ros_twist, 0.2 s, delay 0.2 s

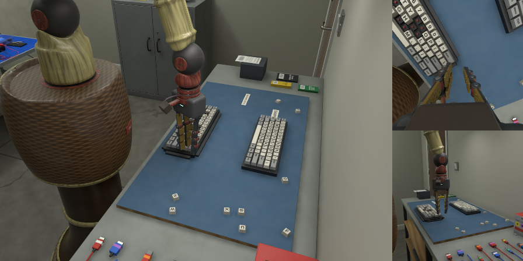R 429 -120 77, 0 1 -100, 76 -65 -1, 28. Base. Camera 531 -876 657, -9 82 -57, 99 11 0

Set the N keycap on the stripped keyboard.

twist: {linear: {x: -0.032, y: -0.252, z: -0.015}, angular: {x: 0.00, y: 0.03, z: -0.51}}
gripper: {position: 0.028}
cmd_vel: {linear: {x: 0.000, y: 0.000}, angular: {z: 0.00}}
